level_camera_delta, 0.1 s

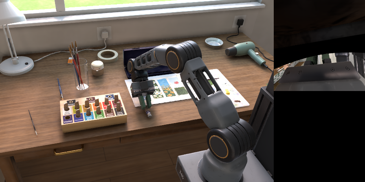R 60 768 904, 22 53 -82, 97 -1 26, 15. Base. Camera 794, 2 61 79, 100 -3 0

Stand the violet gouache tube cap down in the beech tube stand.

R500484497512500503485 B500500500
